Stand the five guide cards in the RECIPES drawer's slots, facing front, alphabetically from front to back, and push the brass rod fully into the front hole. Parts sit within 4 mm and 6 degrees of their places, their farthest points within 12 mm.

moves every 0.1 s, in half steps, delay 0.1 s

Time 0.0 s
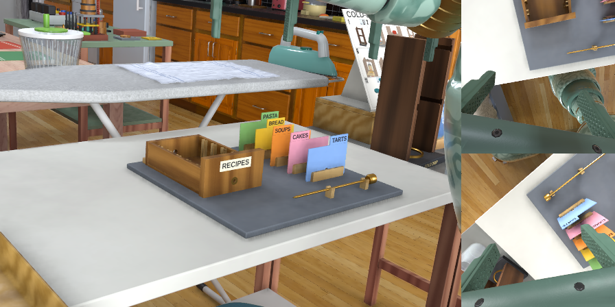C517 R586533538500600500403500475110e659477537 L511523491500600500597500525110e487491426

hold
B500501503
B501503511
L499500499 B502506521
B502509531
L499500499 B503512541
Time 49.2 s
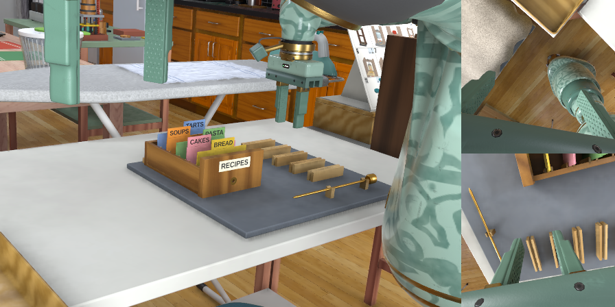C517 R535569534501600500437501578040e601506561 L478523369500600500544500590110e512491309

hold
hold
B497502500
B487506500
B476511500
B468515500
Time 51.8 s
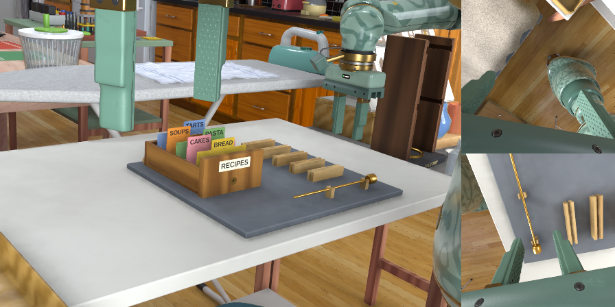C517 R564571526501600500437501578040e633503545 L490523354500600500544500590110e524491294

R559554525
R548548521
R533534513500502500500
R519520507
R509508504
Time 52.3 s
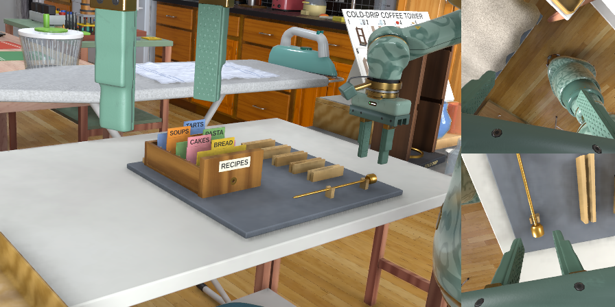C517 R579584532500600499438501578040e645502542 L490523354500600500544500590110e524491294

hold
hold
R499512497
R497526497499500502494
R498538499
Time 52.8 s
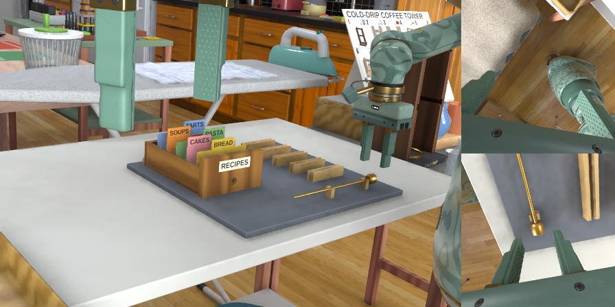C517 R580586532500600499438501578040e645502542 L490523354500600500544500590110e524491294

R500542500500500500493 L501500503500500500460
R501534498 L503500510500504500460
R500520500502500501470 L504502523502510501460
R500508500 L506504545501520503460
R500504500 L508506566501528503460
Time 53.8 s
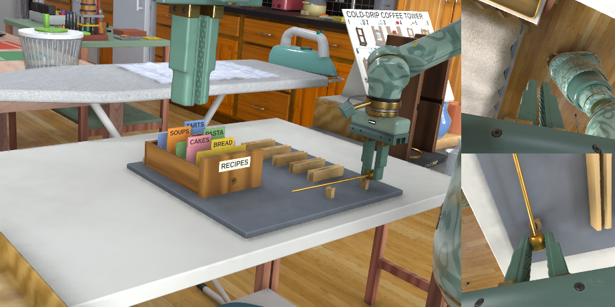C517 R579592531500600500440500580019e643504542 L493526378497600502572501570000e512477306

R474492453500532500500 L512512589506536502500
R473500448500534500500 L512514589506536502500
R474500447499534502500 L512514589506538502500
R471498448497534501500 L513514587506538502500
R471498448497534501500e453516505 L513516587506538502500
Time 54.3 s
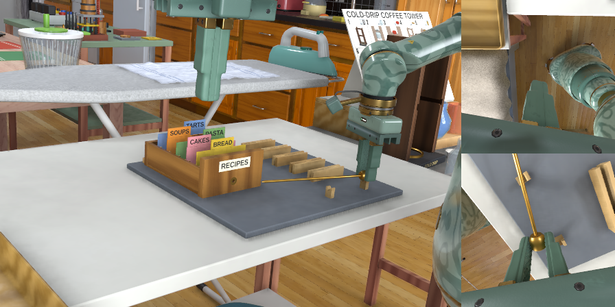C517 R573589519500600500466500594019e635508544 L497530402497600506592500540000e500472326

R473500448500534500500 L512518589504536501500
R473500448500534500500 L513518587504536500500
R475500445499536502500 L515518588506538500500
R475498443499536502500 L515520588506538500500
R475498443500534500500 L513522587506536500500
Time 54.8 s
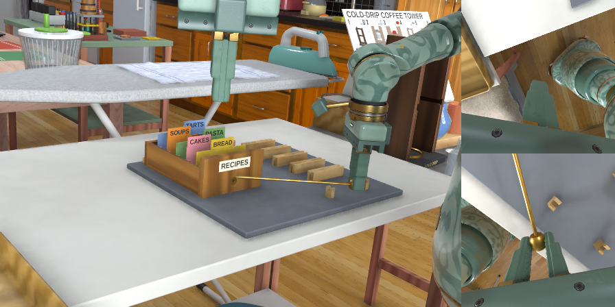C517 R565589504499600499499501600019e622514544 L501535427500599510600500505000e492474349

R479500440500534500500 L511524586506538500500
R479502440499534502500 L512526584504538500500
R479504438499536502500 L514528583504538500500
R479506440498536499500 L512530582504536500500
R478508442498534499500 L513534581504536500500
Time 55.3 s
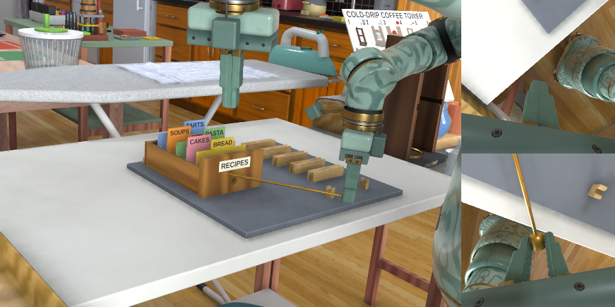C517 R559590488499600500532501595019e607523541 L505542450505599513595499470000e490483371

R475508445500534500500 L511538580504536500500
R474508447499534502500 L512540578504536500500
R472508452499534502500e450520469 L512544574504538500500
R470510456500534500500e446510472 L512550572504538500500
R467508463500532500500e450504474 L510552562505534498500
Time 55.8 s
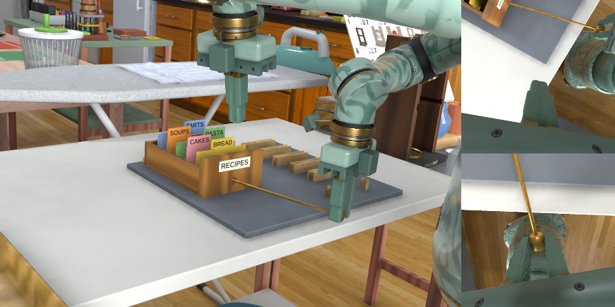C517 R551592473499600500562501579019e592532533 L508553472511598513579499438000e495496392

R467506470500528500500e456500476 L508550550505530498500
R477504478499520502500e469498481 L505536536503522499500
R485502488499512502500e482496491 L505522521502514501500
L503510510
hold
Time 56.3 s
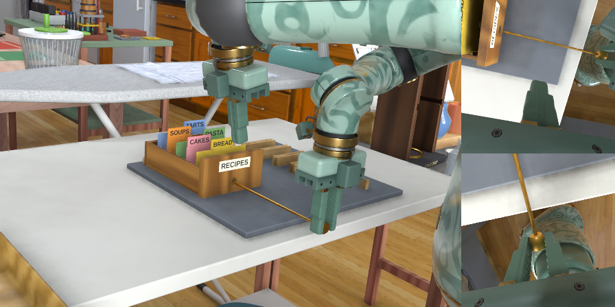C517 R544594466499600500578501563019e582532527 L511564484517598512561499421000e503506405

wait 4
L500498500
hold
L500498500
hold
hold
L501508498503500497500
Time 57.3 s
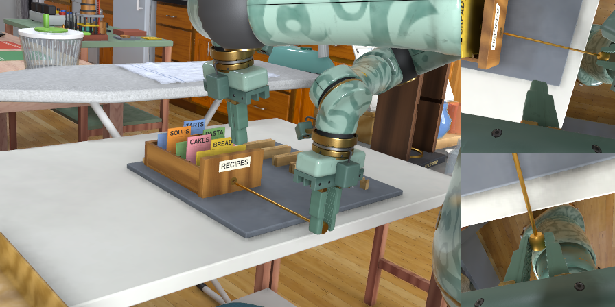C517 R544594466499600499578501563019e582532527 L510564485516598513561500421000e503506405

L501520498506500491500
L501542496510500485500
L503560497517500479500
L501570496519500475500
L502576494520500471500
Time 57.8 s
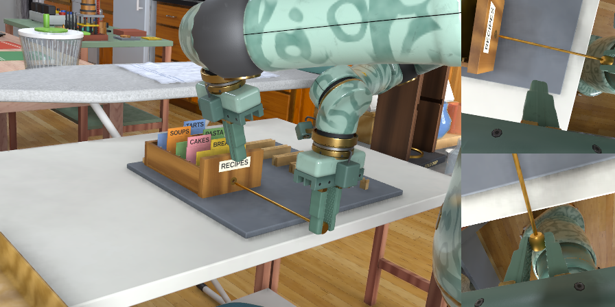C517 R544594466499600499578501563019e582532527 L511573485527594521561500421000e502515401

L502576494522498472500
L502570494520498476500
L501550496514500482500
L503534499509500488500
L502522501
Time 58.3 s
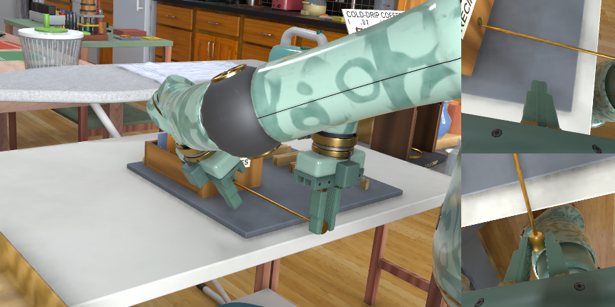C517 R544594466499600500578501563019e582532527 L510592484548580536561499421000e507532396

L501520498503500499500
L501518498
L501520498
R500500500500502500500
hold
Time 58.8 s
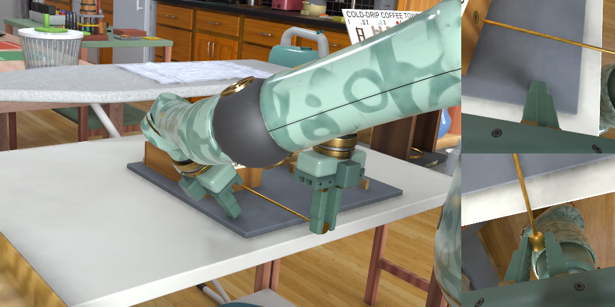C517 R544594465499600500578501563019e582531527 L511595484550577539561500421000e509535397

hold
R499496504
R497494507499498497500
R494494510
R492496514
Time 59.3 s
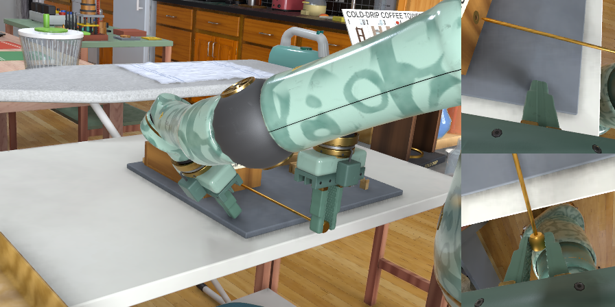C517 R544594466500600499578501562019e582531528 L511595484550577539561500421000e509535397

R490498515
R488500515
R487500516
R490498515
R491498512
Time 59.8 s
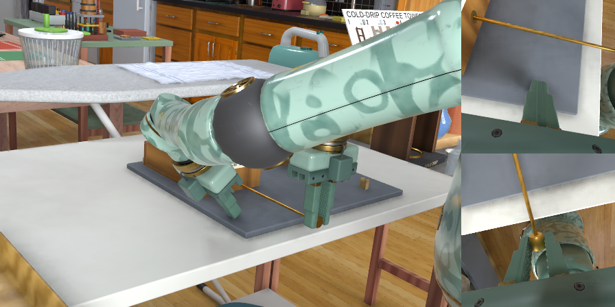C517 R542593469500600499578500563019e583530529 L511595484550577539561500421000e509535397

hold
hold
hold
hold
R490500513
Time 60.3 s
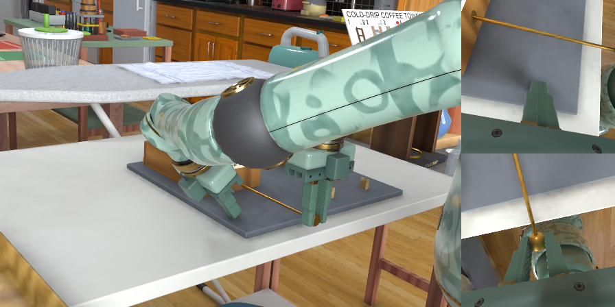C517 R541593470501600499578500563019e583530529 L511595484550577539561500421000e509535397

R481500525
R471500536
R465500544
R462500547
R462500547
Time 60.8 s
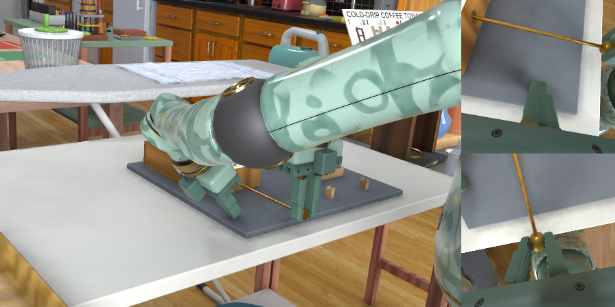C517 R536593476501600499578500563019e584528530 L511595484550577539561500421000e509535397

R463500550
R463498550
R463500550
R461500549
R461498549
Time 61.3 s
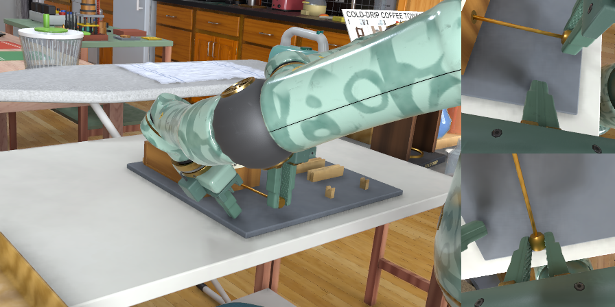C517 R527593488501600498578500563019e584526531 L511595484550577539561500421000e509535397

R461498549
R463498550501502503500
R463500550
R463500550
R464498546
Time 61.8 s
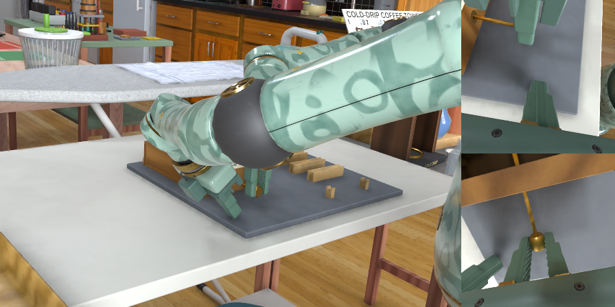C517 R518593499501600498578501563019e582524531 L511595484550577539561500421000e509535397

R472498538
R479498531
R481498525
R482498523
R485500522
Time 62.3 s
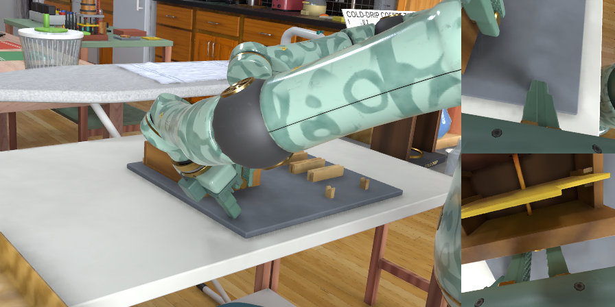C517 R512593508501600498578501563019e579523530 L511595484550577539561500421000e509535397

R486500518
R490498513
hold
hold
hold
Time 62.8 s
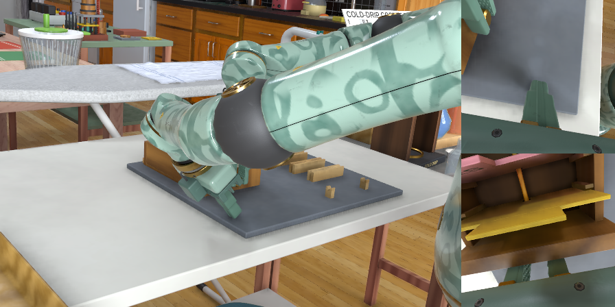C517 R510593509501600498578501563019e578522529 L511595484550577539561500421000e509535397

hold
R496500509
R498500506504500501521
hold
hold
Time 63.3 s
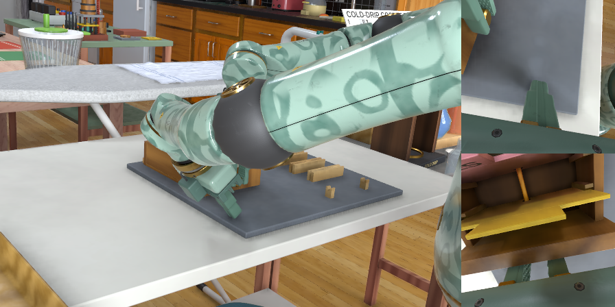C517 R510593509501600498578501563021e578522529 L511595484550577539561500421000e509535397

hold
R499500504 L501518498
R506496496 L501508498
R515486484500500500540 L501490498497500503540
R523462470 L493456495497500501540e476474484
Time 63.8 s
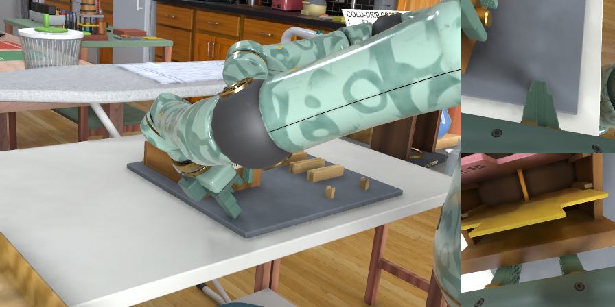C517 R511593509500600499578500563040e578522530 L511595484550577539561500421000e509535397

R527436464 L487420490500500500540
R523420470 L476412480500500500540
R513420484 L470422473500500500540
R506438491 L474444479500500500521
R505460493498500499500 L484464487
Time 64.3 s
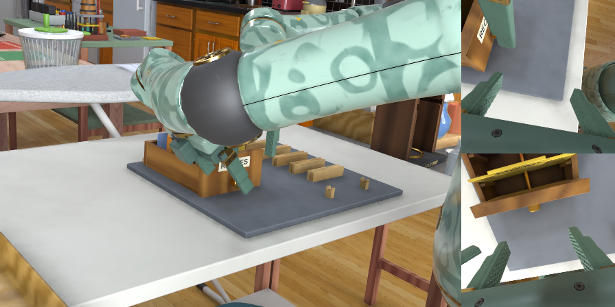C517 R516576502500600500578500563080e581514534 L506577480549578538562500421093e500527389

R503482497 L494484493
hold
hold
L500500500
hold
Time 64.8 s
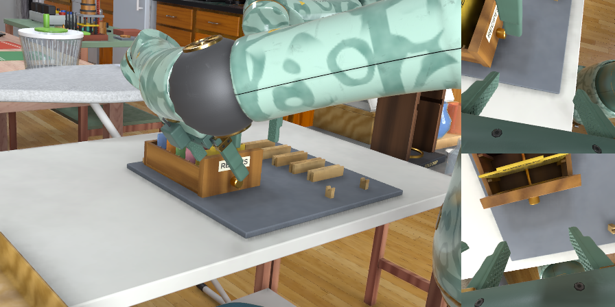C517 R516571502500600499578501563080e581511535 L503573478549578538562499421101e498524388

hold
hold
hold
hold
hold
